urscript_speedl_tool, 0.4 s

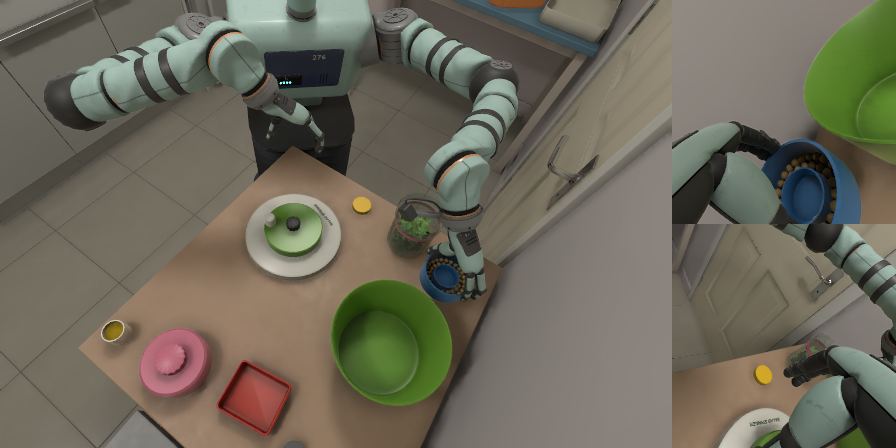R -44 514 496, -1 100 1, 99 1 -14, 81, tips 13 -10 103, 18 89 104, 3 90 105. L 248 563 239, 0 100 0, -52 0 85, 81, tips 13 14 102, 18 -84 105, 4 -84 105. Base. Camera 687, 7 86 51, 100 -8 0

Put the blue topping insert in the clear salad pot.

speedl(in_tool([-0.015, 0.228, 0.001, 0.01, 0.01, -0.03]), a=5) # right
rq_move(0) # right
set_thumb([0.000, 0.000, 0.000]) # right
set_index([0.000, 0.000, 0.000]) # right
set_middle([0.000, 0.000, 0.000]) # right
speedl(in_tool([-0.020, 0.063, -0.109, 0.00, 0.00, 0.49]), a=5) # left
rq_move(32) # left
set_thumb([0.000, 0.000, 0.000]) # left
set_index([0.000, 0.000, 0.000]) # left
set_middle([0.000, 0.000, 0.000]) # left
set_base([0.000, 0.000, 0.000])
